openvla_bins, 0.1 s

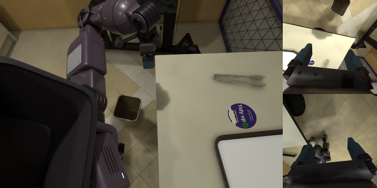R 192 574 323, 7 46 89, -1 89 -46, 94. L 26 -153 665, 7 46 89, -2 -89 46, 94. Camera 1537, -7 -46 -89

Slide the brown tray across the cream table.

128 128 128 128 128 128 255 136 139 128 123 122 120 255
